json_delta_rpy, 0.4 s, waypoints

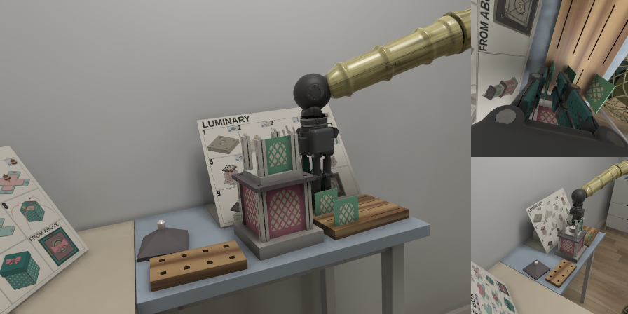R 691 -80 81, 0 0 -100, -100 0 0, 20. Camera 30 365 335, 92 -33 -20, -36 -93 -10

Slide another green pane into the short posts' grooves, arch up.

{"arm": {"position": {"x": 0.4, "y": -0.3, "z": -3.1}, "rotation": {"roll": 0.4, "pitch": 0.1, "yaw": -0.2}}}
